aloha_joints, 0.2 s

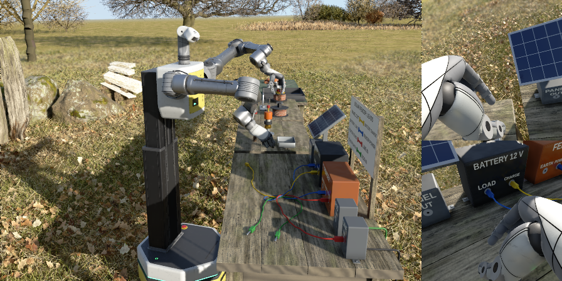R joints 89 26 -100 115 -146 77 -13, 513 69 133, 19 55 -81, 87 -48 -13, 17, tips 15 27 134, 17 74 136, 7 47 80, -11 44 71. L joints 79 101 -65 130 -106 72 -89, 498 339 373, 13 -21 -97, -85 -53 0, 17, tips 15 -27 134, 16 -74 135, 7 -47 80, -11 -44 71. Torso joints 786. Base. Camera 970 -2014 812, -34 89 -29, 94 35 -2
[1.385, 1.762, -1.140, 2.270, -1.855, 1.253, -1.547, 0.16, 0.015, -0.027, 0.134, 0.016, -0.074, 0.135, 0.007, -0.047, 0.080, -0.011, -0.044, 0.071, 1.549, 0.450, -1.738, 2.016, -2.542, 1.338, -0.219, 0.16, 0.015, 0.027, 0.134, 0.017, 0.074, 0.136, 0.007, 0.047, 0.080, -0.011, 0.044, 0.071, 0.786, 0.000, 0.000, 0.000]

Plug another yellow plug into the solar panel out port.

[1.385, 1.762, -1.140, 2.270, -1.855, 1.254, -1.547, 0.16, 0.015, -0.028, 0.135, 0.016, -0.074, 0.134, 0.007, -0.047, 0.080, -0.011, -0.044, 0.071, 1.558, 0.506, -1.784, 2.074, -2.619, 1.226, -0.291, 0.16, 0.015, 0.027, 0.134, 0.016, 0.074, 0.136, 0.007, 0.047, 0.080, -0.011, 0.044, 0.070, 0.786, 0.000, 0.000, 0.000]
